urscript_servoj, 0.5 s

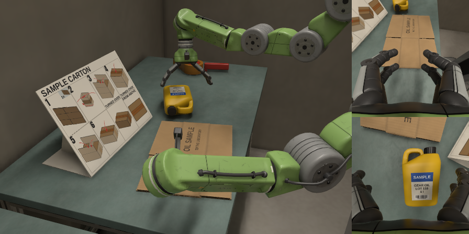R joints 28 31 42 28 69 -144 21, 567 -397 116, -5 26 -96, 98 19 0, 126, tips 18 -96 132, 18 96 133, -18 96 133, -18 -96 133. L joints 21 5 42 55 123 -153 63, 517 157 129, 0 -84 -54, -100 0 0, 52, tips 18 34 146, 18 -34 147, -18 -34 147, -18 34 147. Torso joints 666. Base. Camera 431 861 651, 13 -87 -47, -99 -14 -1
servoj([0.4862, 0.5453, 0.7354, 0.4910, 1.2123, -2.5128, 0.3746]) # right
rq_move(0) # right
set_thumb([0.018, -0.096, 0.132]) # right
set_index([0.018, 0.096, 0.133]) # right
set_middle([-0.018, 0.096, 0.133]) # right
set_ring([-0.018, -0.096, 0.133]) # right
servoj([0.3738, 0.0837, 0.7407, 0.9614, 2.1554, -2.6666, 1.0993]) # left
rq_move(149) # left
set_thumb([0.018, 0.034, 0.146]) # left
set_index([0.018, -0.034, 0.147]) # left
set_middle([-0.018, -0.034, 0.147]) # left
set_ring([-0.018, 0.034, 0.147]) # left
set_torso([0.666])
set_base([0.000, 0.000, 0.0000])

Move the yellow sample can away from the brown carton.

servoj([0.4442, 0.7284, 0.3814, 0.5888, 0.8581, -2.1989, 0.1314]) # right
set_thumb([0.018, -0.083, 0.141]) # right
set_index([0.018, 0.080, 0.142]) # right
set_middle([-0.018, 0.080, 0.142]) # right
set_ring([-0.018, -0.080, 0.142]) # right
servoj([0.3740, 0.0821, 0.7423, 0.9618, 2.1570, -2.6678, 1.1000]) # left
rq_move(148) # left
set_index([0.018, -0.035, 0.147]) # left
set_middle([-0.018, -0.035, 0.147]) # left
set_ring([-0.018, 0.035, 0.147]) # left
set_base([0.000, 0.000, 0.0001])
